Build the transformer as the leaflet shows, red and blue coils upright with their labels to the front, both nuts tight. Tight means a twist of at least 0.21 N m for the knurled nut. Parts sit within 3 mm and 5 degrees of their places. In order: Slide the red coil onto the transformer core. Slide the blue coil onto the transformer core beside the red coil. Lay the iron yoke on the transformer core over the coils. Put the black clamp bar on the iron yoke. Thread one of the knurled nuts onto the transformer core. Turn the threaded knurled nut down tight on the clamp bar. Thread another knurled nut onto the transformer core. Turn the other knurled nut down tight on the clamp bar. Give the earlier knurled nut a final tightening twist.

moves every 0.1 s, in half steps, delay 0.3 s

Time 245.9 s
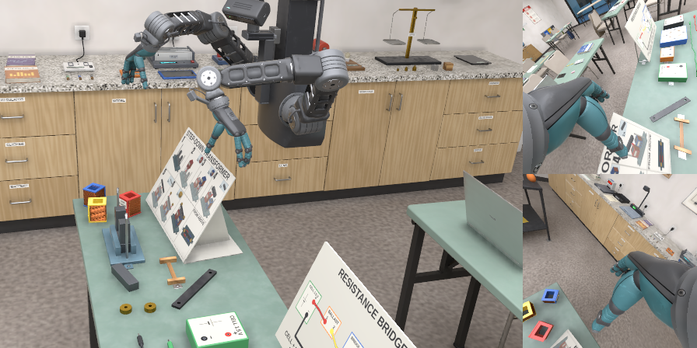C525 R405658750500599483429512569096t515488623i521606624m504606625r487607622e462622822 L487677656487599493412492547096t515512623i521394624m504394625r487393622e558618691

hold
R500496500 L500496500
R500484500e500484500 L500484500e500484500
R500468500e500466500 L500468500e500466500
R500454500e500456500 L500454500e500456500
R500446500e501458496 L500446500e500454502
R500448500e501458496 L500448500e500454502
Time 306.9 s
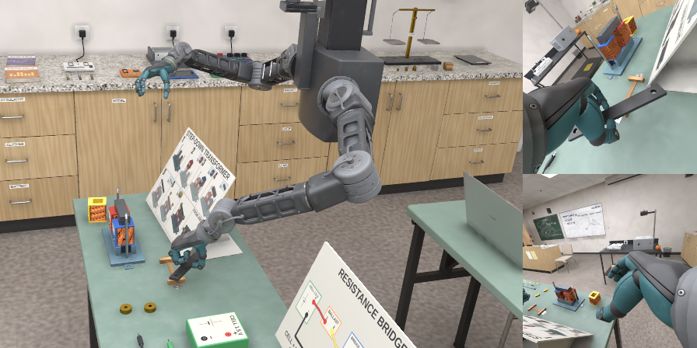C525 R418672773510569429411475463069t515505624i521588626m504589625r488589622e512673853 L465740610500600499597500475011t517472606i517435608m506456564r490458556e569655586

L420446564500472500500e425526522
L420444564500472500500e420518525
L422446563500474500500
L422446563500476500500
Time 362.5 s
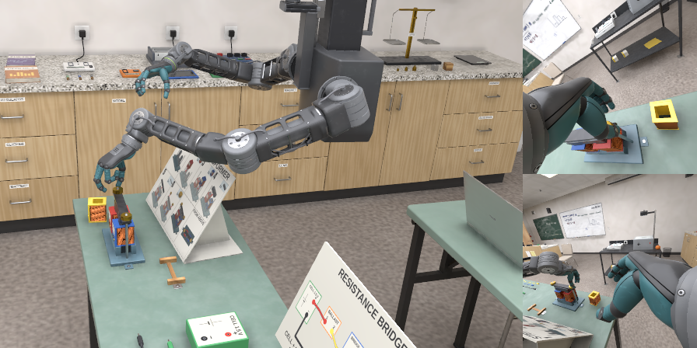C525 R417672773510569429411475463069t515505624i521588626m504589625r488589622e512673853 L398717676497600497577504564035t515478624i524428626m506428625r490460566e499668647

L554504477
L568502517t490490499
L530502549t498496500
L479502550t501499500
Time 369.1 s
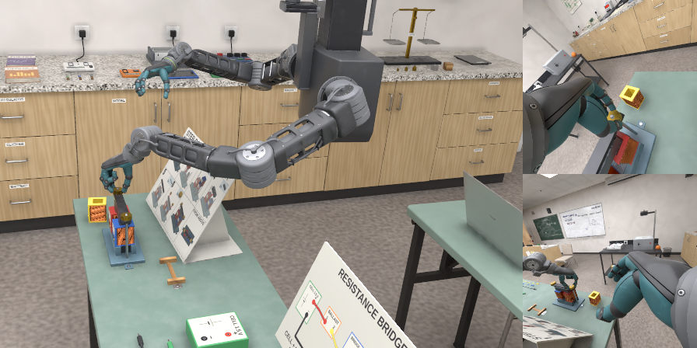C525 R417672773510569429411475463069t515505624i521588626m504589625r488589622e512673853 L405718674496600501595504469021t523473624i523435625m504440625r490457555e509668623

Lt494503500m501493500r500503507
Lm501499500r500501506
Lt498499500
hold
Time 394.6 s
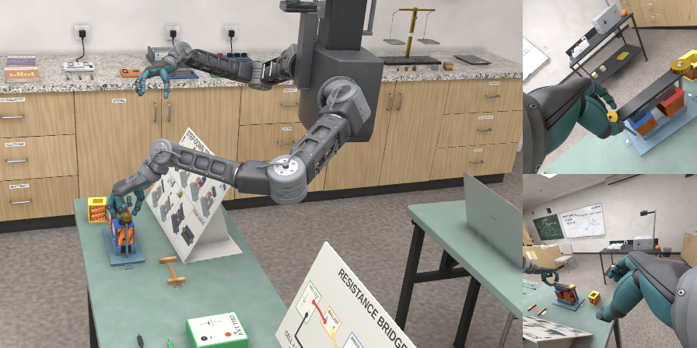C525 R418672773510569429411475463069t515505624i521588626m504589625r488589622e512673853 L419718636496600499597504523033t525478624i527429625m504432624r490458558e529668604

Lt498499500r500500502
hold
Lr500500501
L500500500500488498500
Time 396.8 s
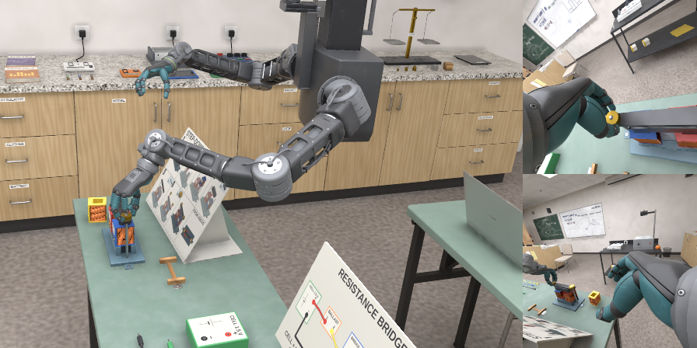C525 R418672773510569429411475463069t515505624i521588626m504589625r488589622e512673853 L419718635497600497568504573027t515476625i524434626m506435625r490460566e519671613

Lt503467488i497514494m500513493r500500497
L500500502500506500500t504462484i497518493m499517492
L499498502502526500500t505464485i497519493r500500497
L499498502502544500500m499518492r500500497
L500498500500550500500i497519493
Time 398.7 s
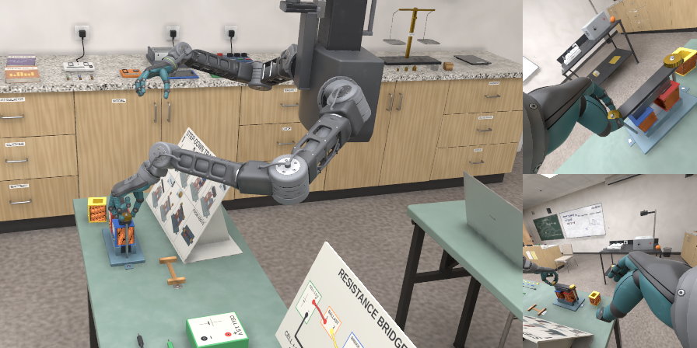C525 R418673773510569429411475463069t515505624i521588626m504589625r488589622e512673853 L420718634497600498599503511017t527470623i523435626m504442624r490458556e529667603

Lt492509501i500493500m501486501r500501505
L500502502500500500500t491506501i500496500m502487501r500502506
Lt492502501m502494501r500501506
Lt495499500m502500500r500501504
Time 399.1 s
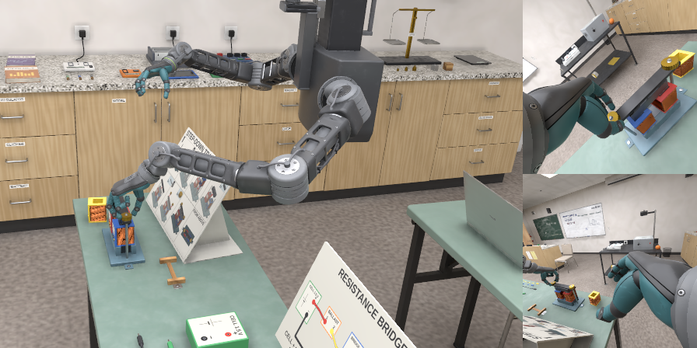C525 R417672773510569429411475463069t515505624i521588626m504589625r488589622e512673853 L419718636496600499599504509029t526476623i523429625m504434624r490458558e529667603

Lt497499500m501502500r500500503
Lt498499500
hold
hold
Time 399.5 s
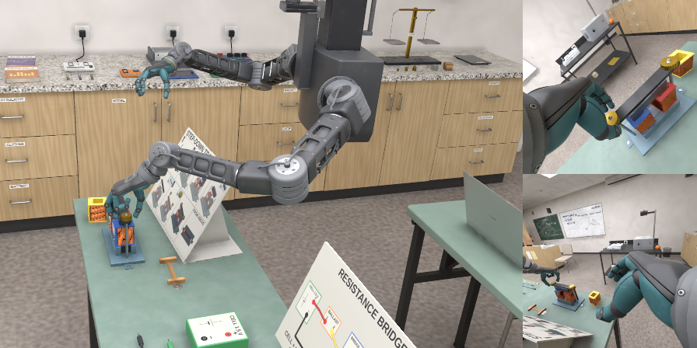C525 R418672773510569429411475463069t515505624i521588626m504589625r488589622e512673853 L419718636496600499599504509038t517480624i523427626m506426625r490460564e529667603

L504468501
L511436502
L526414504
L545412508e524464472
L556410512e528462471
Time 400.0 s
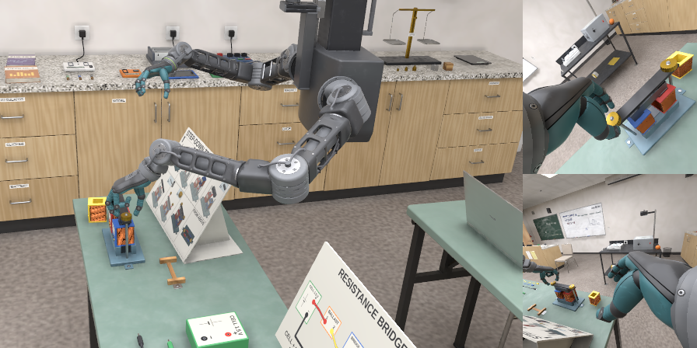C525 R418672773510569429411475463069t515505624i521588626m504589625r488589622e512673853 L420714636496600499599504510037t516479624i523427626m506427625r490460566e530667603

L558410511e531464472
L558412513e528468477
L557420514e526468480
L545452510
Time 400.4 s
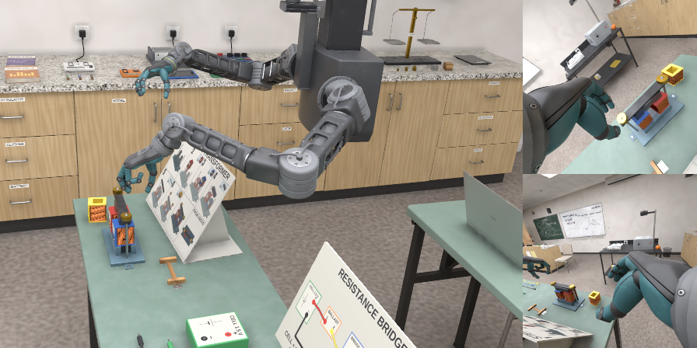C525 R418673773510569429411475463069t515505624i521588626m504589625r488589622e512673853 L429695638496600499599504510037t515479624i523427626m506427625r490460566e534660597

L532488505
L519504504
hold
hold
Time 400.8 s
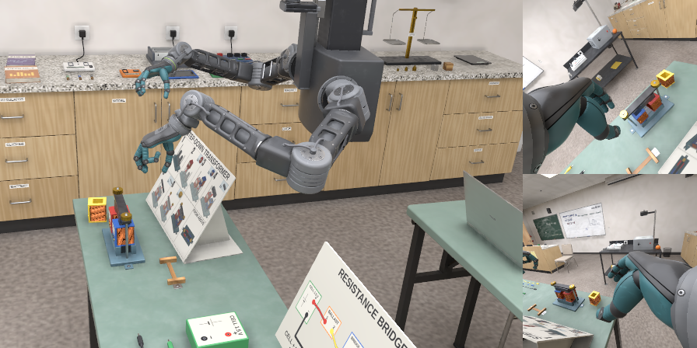C525 R417672773510569429411475463069t515505624i521588626m504589625r488589622e512673853 L440682640496600499599504510037t515479624i523427626m506427625r490460566e540654593

hold
hold
hold
hold
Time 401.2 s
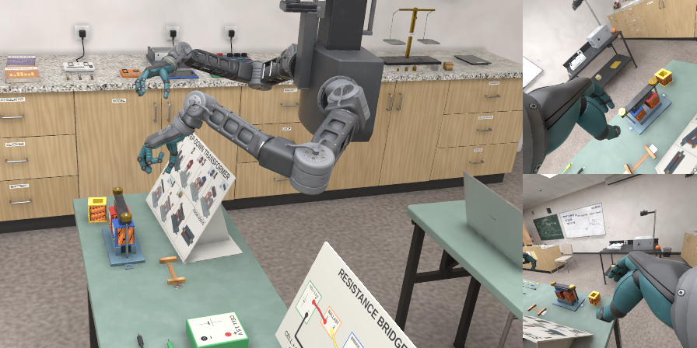C525 R417672773510569429411475463069t515505624i521588626m504589625r488589622e512673853 L442683640496600499599504510037t515479624i523427626m506427625r490460566e542654592

hold
hold
hold
hold
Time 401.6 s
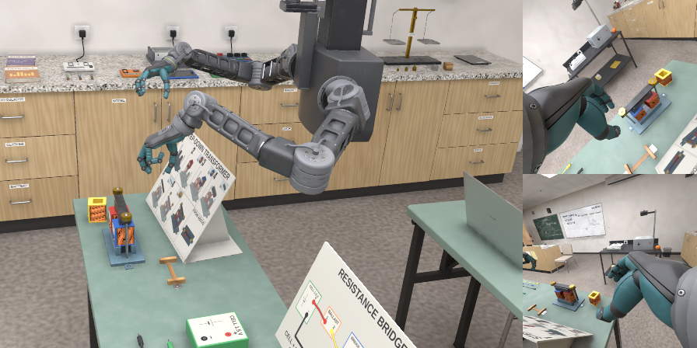C525 R418672773510569429411475463069t515505624i521588626m504589625r488589622e512673853 L442683640496600499599504510037t515479624i523427626m506427625r490460566e541654592

hold
hold
hold
hold
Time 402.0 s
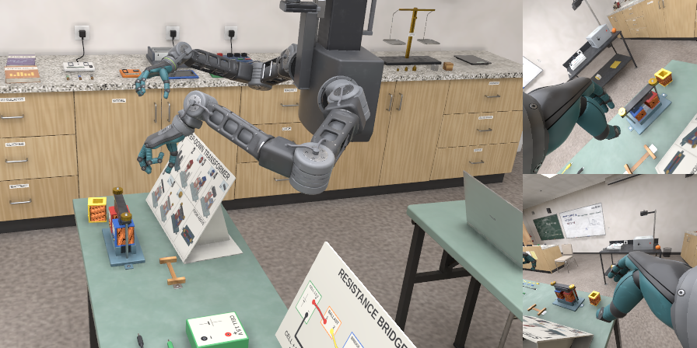C525 R418672773510569429411475463069t515505624i521588626m504589625r488589622e512673853 L442683640496600499599504510037t515479624i523427626m506427625r490460566e541654592

done
